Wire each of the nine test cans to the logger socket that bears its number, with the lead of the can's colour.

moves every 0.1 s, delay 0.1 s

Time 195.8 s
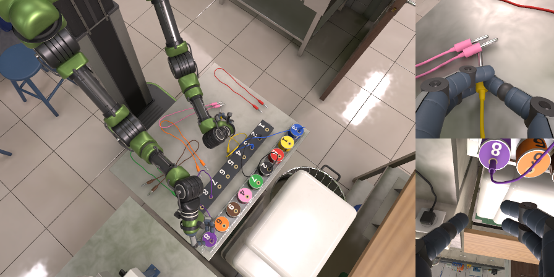C570 R499786260539585464545517588036t500473646i512526647m488526646e426762357 L520832400489564576596527491000t500508643i512501643m488486647e473773436

L511476502471466490500t500492497i500502499m500516493
L512478502471465490500t500489495i500505497m500517492
L513479502472465490500t500486493i500507496m500519491
L512480502472464490500t500488494i500505497m500518492
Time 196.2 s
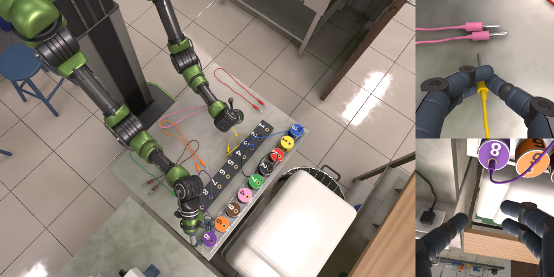C570 R499786261539585464545517588036t500473646i512526647m488526646e426762357 L523825400474587542596518522000t500509643i512501643m488487647e475778445

L512481502472464490500t500494498i500500499m500514495
L511481502472464490500t500496499i500499501m500513495
L511482502472464491500
L510482502472464492500t500495498
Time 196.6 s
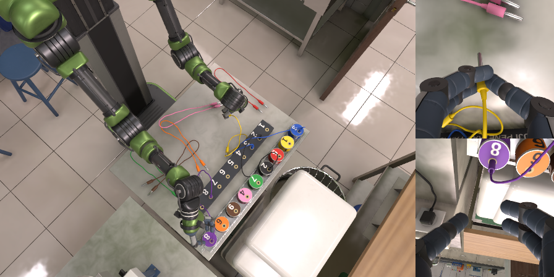C570 R499786261539585464545517588036t500473646i512526647m488526646e426762357 L527819399476597499582521554000t500509644i512500643m488487647e475783455

L510483502472462493500
L510483501473461494500t500493497i500502499
L510483500473459496500
L511483500473458498500
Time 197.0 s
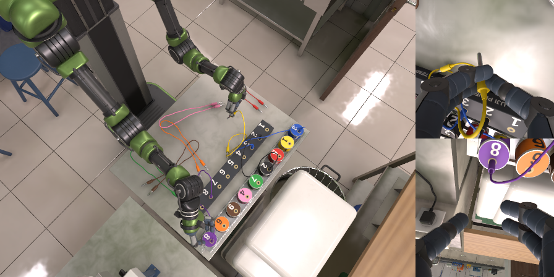C570 R499786261539585464545517588036t500473646i512526647m488526646e426762357 L531813398493592460554537576000t500509644i512500644m488487647e472788465

L511483500473456501500
L511483499474455503500
L511483499475454506500
L512484498476453508500
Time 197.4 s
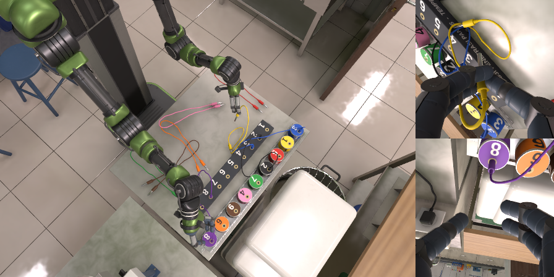C570 R499786261539585464545517588036t500473646i512526647m488526646e426762357 L536807397520575437513562578000t500509644i512500644m488487647e467791472

L513485497477451511500
L515487496479450513500
L518488495481449516500
L520490494483449518500
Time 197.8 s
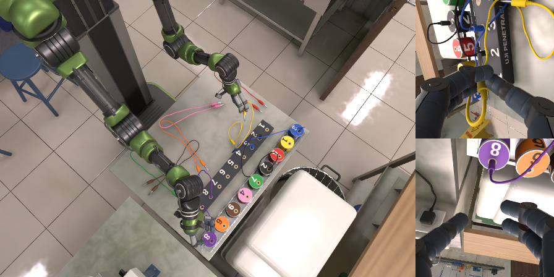C570 R499786261539585464545517588036t500473646i512526647m488526646e426762357 L541802395548563439465578552000t500509644i512500643m488487647e465792475

L521492493485449520500i500502499m500515494
L521492493487450521500t500490496i500504498m500517493
L522492493488450522500t500488495i500506497m500519492
L521493494488453521500t500485493i500507496m500520490
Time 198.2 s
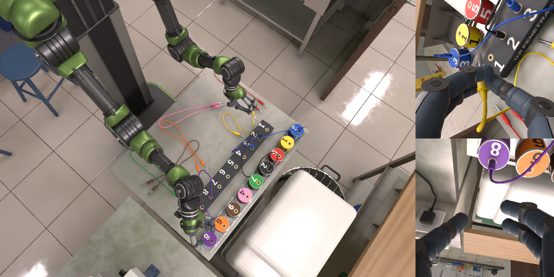C570 R499786261539585464545517588036t500473646i512526647m488526646e426762357 L549799393563568461429570506000t500509644i512501643m488487647e471789469

L515495497491466515500t500483491i500508495m500522489
Lt500485493i500507496m500521490
Lt500491497i500502499m500517493
Lt500495499i500499501m500514494
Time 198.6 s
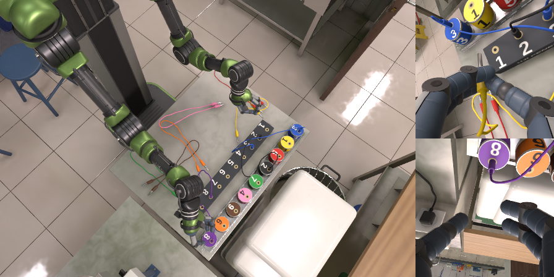C570 R499786261539585464545517588036t500473646i512526647m488526646e426762357 L554798392562575478422556473000t500508644i512502642m488487647e477785463

L499499501500500500500
Lt500494497
Lt500493497m500513494
L504498499498491504500
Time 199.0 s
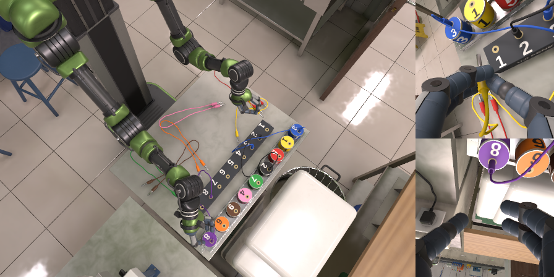C570 R499786261539585464545517588036t500473646i512526647m488526646e426762357 L554798392562575479422556472000t500510645i512501644m488487647e478785463

L512496497493475511500
L520494494489461517500
L524494493487454522500
L525494494486452524500t500490496i500503498m500516493
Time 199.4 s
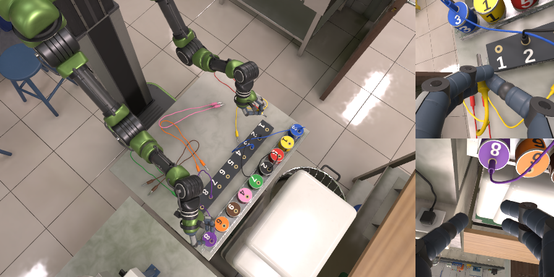C570 R499786261539585464545517588036t500473646i512526647m488526646e426762357 L558797391556582490428543446000t500510645i512501644m488487647e481783460

L525494495485453526500t500487494i500505497m500518492
L525494495484454527500t500485493i500507496m500520491
L525495496484456528500t500483492i500508496m500521490
L525496496484457529500t500481490i500509495m500523488
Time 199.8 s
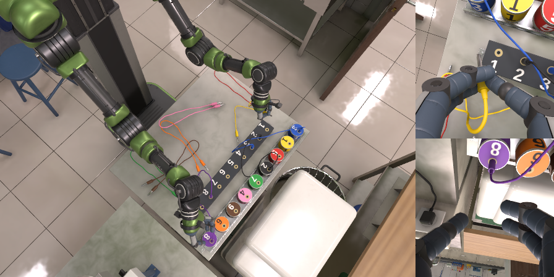C570 R499786261539585464545517588036t500473646i512526647m488526646e426762357 L566796389535594500455516412000t500509644i512502643m488487647e493775455

L524497497484459530500t500480490i500509495m500524488
L522499497484461530500t500481490i500509495
L519502498483463531500
L515508500483464532500
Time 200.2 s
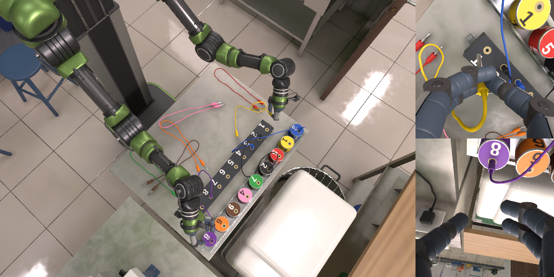C570 R499786261539585464545517588036t500473646i512526647m488526646e426762357 L574795387497599489508489401000t500508644i512503642m488487647e503768455

L511514501482466533500
L506523502483469531500
L503531503484472529500
L500537503487477524500
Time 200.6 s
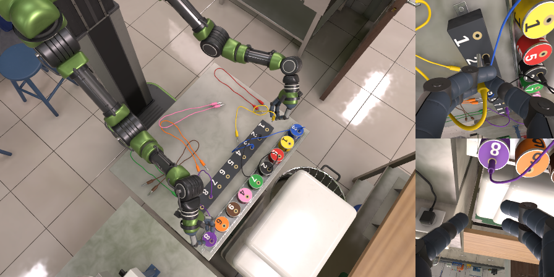C570 R499786261539585464545517588036t500473646i512526647m488526646e426762357 L577801386470588463551482416000t500508644i512504642m488487647e508766460

L500538503490483518500t500484492i500507496m500523489
L499532501493489511500t500489496i500502499m500518492
L499524501496494506500t500494498i500499501m500515494
L498515501498497503500
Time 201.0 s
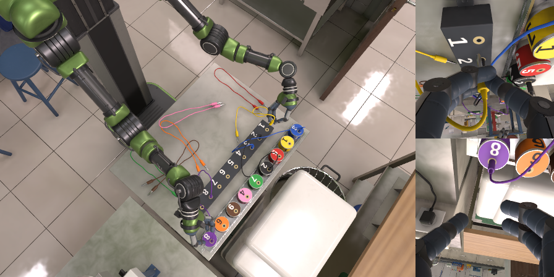C570 R499786261539585464545517588036t500473646i512526647m488526646e426762357 L578813386461575447569486429000t500509644i512503643m488487647e508768464

hold
Lm500514494
hold
hold
hold
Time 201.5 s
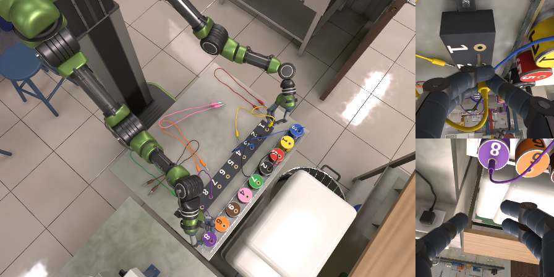C570 R499786261539585464545517588036t500473646i512526647m488526646e426762357 L578816386461574446571487431000t500510645i512502643m488487647e508768464

hold
L498498500
L498498499
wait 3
L499499500502502496500
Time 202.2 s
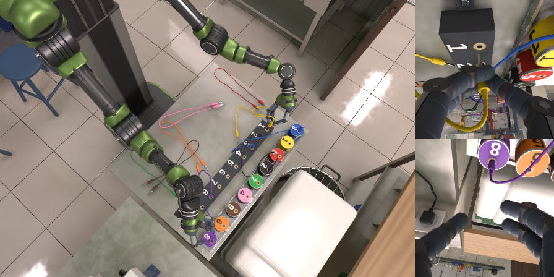C570 R499786261539585464545517588036t500473646i512526647m488526646e426762357 L577815386461574446571487430000t500510645i512502643m488487647e508768464

L498499499504505493500
L498499498505507490500
L498499498505507490500
L498499498505507490500
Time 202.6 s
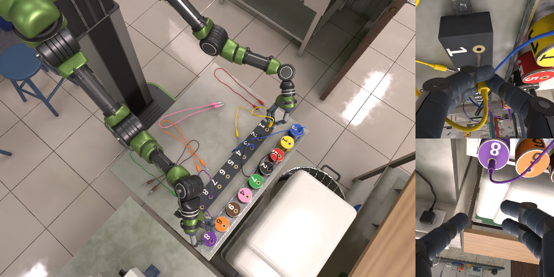C570 R499786261539585464545517588036t500473646i512526647m488526646e426762357 L577816385464579451566484426000t500510645i512502643m488487647e507769463

L498500499505507490500
L497501498504505493500
L496503497
L495504497
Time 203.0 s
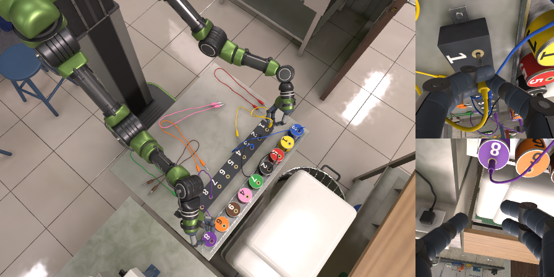C570 R499786261539585464545517588036t500473646i512526647m488526646e426762357 L577816385469585458558482421000t500510645i512502643m488487647e506769462

L496505498
L498504500
L499504501
L499502501
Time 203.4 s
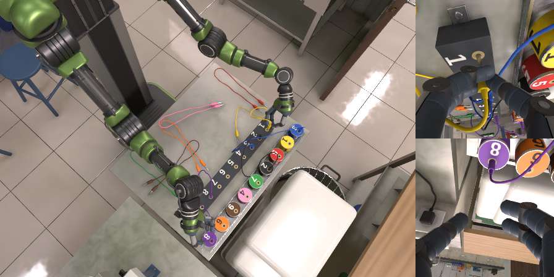C570 R499786261539585464545517588036t500473646i512526647m488526646e426762357 L576818384469585458558482421000t500510645i512502643m488487647e506769461

hold
hold
hold
L499501501
L499504501
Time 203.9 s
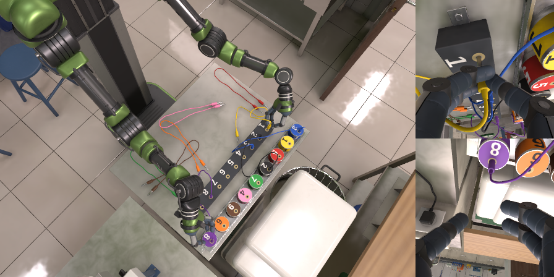C570 R499786261539585464545517588036t500473646i512526647m488526646e426762357 L576819384469585458558482421000t500510645i512502643m488487647e506769461

L499505501
L499505501
L499505501
L499506501t500490495i500502498m500516493
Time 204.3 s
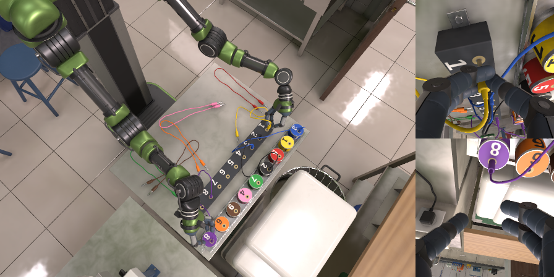C570 R499786261539585464545517588036t500473646i512526647m488526646e426762357 L576820384469585458558482421000t500510645i512502643m488487647e506769461

L499508501t500487494i500504497m500518492
L499509501t500485493i500506497m500519492
L498509501t500483491i500507496m500521490
Lt500481490i500509495m500522489
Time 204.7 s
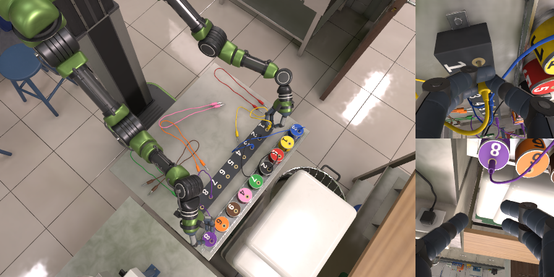C570 R499786261539585464545517588036t500473646i512526647m488526646e426762357 L576821384469585457558482421000t500509644i512502642m488488646e507768461

Lt500479488i500509495m500520492
Lt500481489m500516494
Lm500516494
hold
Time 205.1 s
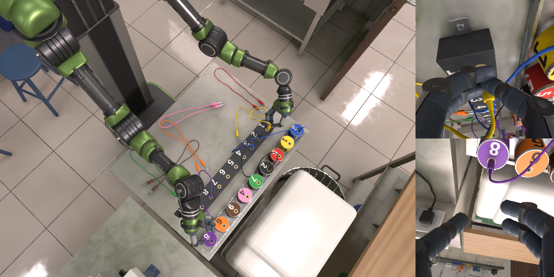C570 R500786261539585464545517588036t500473646i512526647m488526646e426762357 L577823385469585458558482421000t500503642i512502643m488493644e506769462

L499500498t500488493i500509496m500512495
L500499500t500499499i500498500m500503499
L500499501t500512503i500486503m500492502
Lt500517504i500482503m500488502
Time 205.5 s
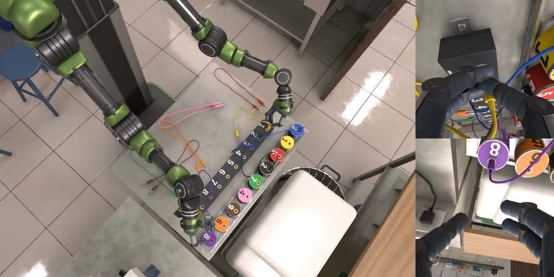C570 R499786261539585464545517588036t500473646i512526647m488526646e426762357 L576823385469585458558482421000t500502641i512500643m488494644e506769462

L498499499m500487502
L496498497
L495495497t500503501m500497501
L495492498500499500500
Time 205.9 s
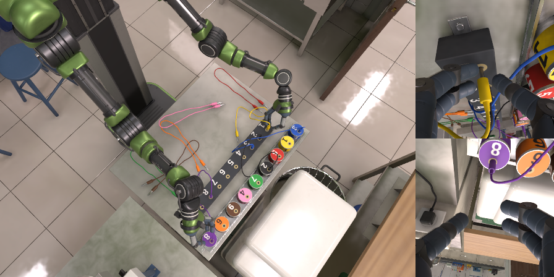C570 R499786261539585464545517588036t500473646i512526647m488526646e426762357 L577823385469585458558482421016t500517645i512485646m488483646e506769461

L496490498m500501500
L496489498500499501500m500501500
L497489498500499501500
L497489499499498501500
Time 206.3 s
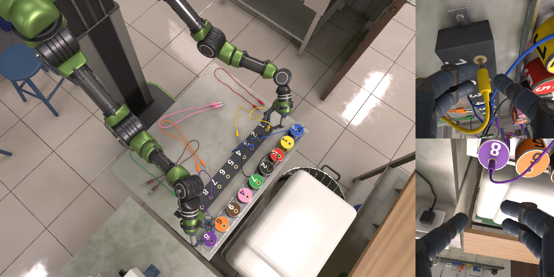C570 R499786261539585464545517588036t500473646i512526647m488526646e426762357 L575820384469585458559482421019t500519646i512483646m488482647e505770461

L498490499
hold
hold
hold
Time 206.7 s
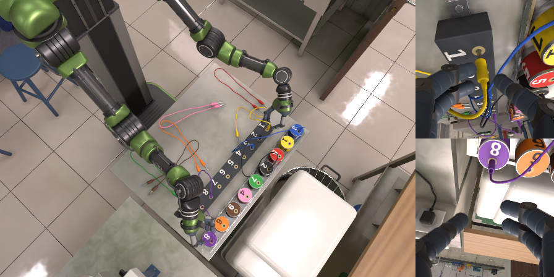C570 R499786261539585464545517588036t500473646i512526647m488526646e426762357 L575817383469585457561482422019t500519646i512483646m488482647e504770462

hold
Lt500495500i500504500m500505500
L500498501
Lt500495500i500504500m500506500
Lt500495500i500505500m500506500
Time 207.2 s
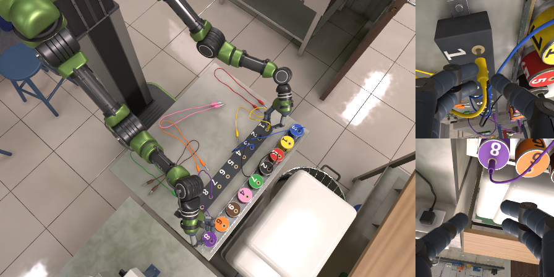C570 R499786261539585464545517588036t500473646i512526647m488526646e426762357 L575817383469585457561482422012t500515646i512485646m488486647e504770462

Lt500495500m500506500
Lt500495500i500505500m500506500
L498503501t500495500i500505500m500506500
L497507500t500499500i500505500m500501499
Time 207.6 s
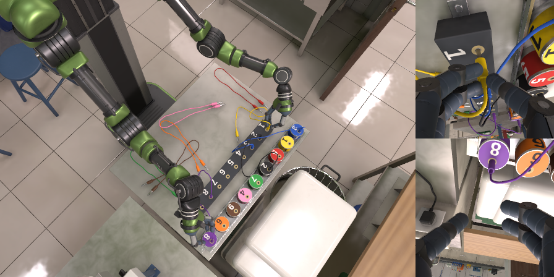C570 R499786261539585464545517588036t500473646i512526647m488526646e426762357 L575817383469585457561482422002t500510646i512490646m488491647e504770462

L497513500i500505500
L497518501t500493497i500504498m500507497
L497522500i500503498
L496523500
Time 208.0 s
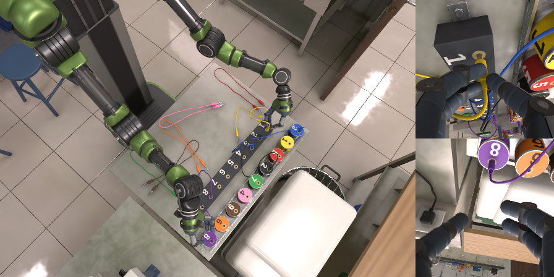C570 R499786261539585464545517588036t500473646i512526647m488526646e426762357 L575819383470584456561481423000t500510646i512493647m488492646e505770462

L495523500501500501500
L496516500
L496509500
L497501500
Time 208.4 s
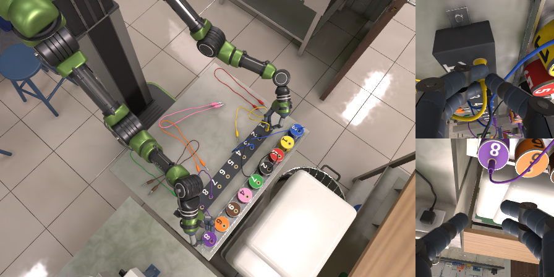C570 R499786261539585463545517588036t500473646i512526647m488526646e426762357 L575822383469584456561481423000t500509645i512495645m488492646e505769461

L497496499
L497493499
L497492500
hold
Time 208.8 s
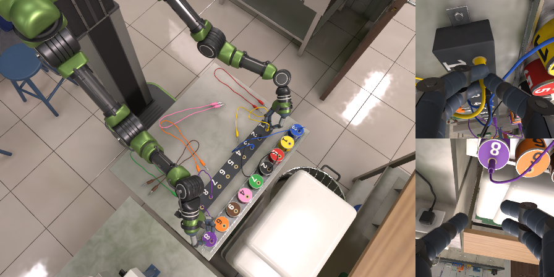C570 R500787261539585464545517588036t500473646i512526647m488526646e426762357 L575821383469585457561483422000t500507645i512496645m488491647e505770461

Lt500494498i500501500m500509497
Lt500493497
Li500502499m500509496
Lt500491496i500503499m500510496
L498498500t500494497i500500499m500508497
L498499500t500504499i500491501m500497498
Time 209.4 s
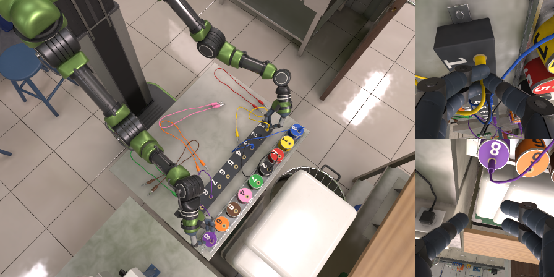C570 R499786261539585464545517588036t500473646i512526647m488526646e426762357 L575821383469585457561483422000t500507645i512497644m488492648e504770462

Lt500516500i500481502m500486499
L498499500t500520501i500478503m500482499
L499497501t500517501i500478502m500483500
L500492502i500490501m500491500
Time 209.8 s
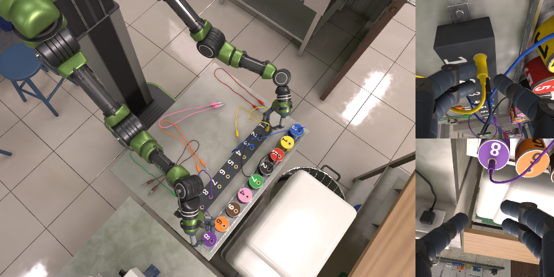C570 R499786261539585464545517588036t500473646i512526647m488526646e426762357 L575821383469585457561483422024t500522645i512480646m488480647e504770462

L502481505t500503500
L504467509500501499500i500501500
L500457510498507493500i500501500
L491453510496518484500
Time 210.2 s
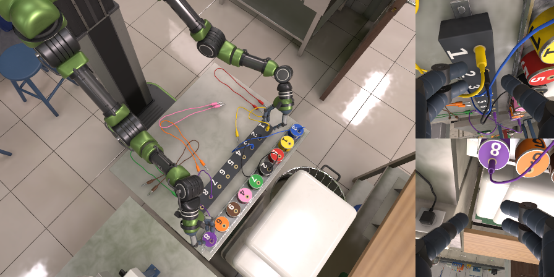C570 R499786261539585464545517588036t500473646i512526647m488526646e426762357 L575816384469585457560483422036t500527646i512473647m488474647e505770462

L478460507494529474500
L469473504492536467500
L463486502491540464500
L460494502490541463500
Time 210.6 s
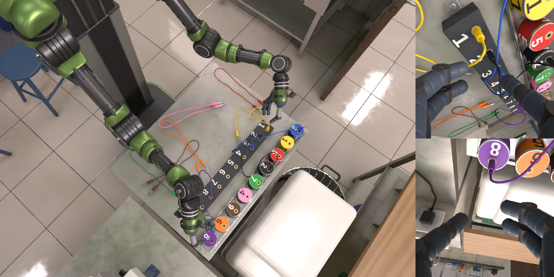C570 R499786261539585464545517588036t500473646i512526647m488526646e426762357 L569802387482589459523463410036t500527646i512474647m488474647e500775465

L460497502490542463500
L460500502490542463500
L460503501491542463500
L460506502491542463500
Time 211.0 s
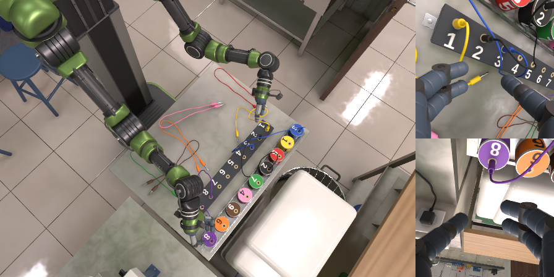C570 R499786261539585464545517588036t500473646i512526647m488526646e426762357 L556801388501588453461456419036t500527646i512474647m488474647e490782468

L462508502491542463500
L463510502490542463500
L466514502490542463500
L471519502490542462500
